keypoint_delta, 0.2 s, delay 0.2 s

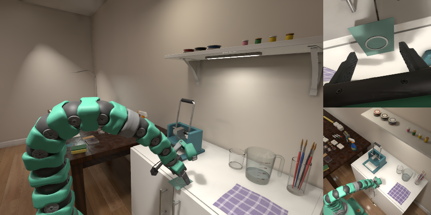R 99 468 661, 42 85 32, -61 0 80, 82. Camera 498, 0 21 98, 100 -2 0

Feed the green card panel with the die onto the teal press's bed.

R452515464534473517524471530
